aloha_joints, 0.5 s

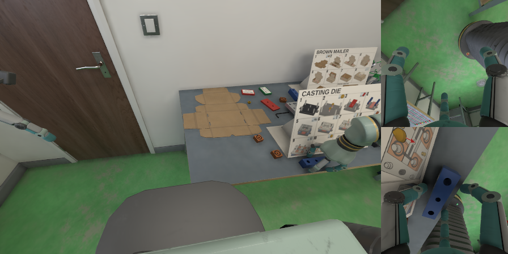R joints 106 98 -121 103 -123 90 -16, 291 -587 20, 0 0 -100, -100 9 0, 72, tips 0 -46 147, 37 22 146, -38 22 146. L joints -7 127 16 117 -83 95 -88, 347 381 302, 0 0 -100, 0 -100 0, 142, tips 0 82 147, 71 -41 147, -71 -41 147. Torso joints 327. Base. Head -8 48. Camera 101 -12 560, 66 -9 -74, -14 -99 0
[-0.116, 2.215, 0.271, 2.045, -1.443, 1.660, -1.528, 1.00, 0.000, 0.082, 0.147, 0.071, -0.041, 0.147, -0.071, -0.041, 0.147, 1.856, 1.716, -2.117, 1.793, -2.142, 1.572, -0.272, 0.51, 0.000, -0.046, 0.147, 0.037, 0.022, 0.146, -0.038, 0.022, 0.146, 0.327, 0.000, 0.000, 0.000, -0.140, 0.836]

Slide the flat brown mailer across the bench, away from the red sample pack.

[-0.115, 2.215, 0.270, 2.045, -1.443, 1.660, -1.529, 1.00, 0.000, 0.082, 0.147, 0.071, -0.041, 0.147, -0.071, -0.041, 0.147, 1.860, 1.723, -2.028, 1.814, -2.176, 1.693, -0.315, 0.50, 0.000, -0.044, 0.147, 0.038, 0.022, 0.146, -0.038, 0.022, 0.146, 0.327, 0.000, 0.000, 0.000, -0.139, 0.836]
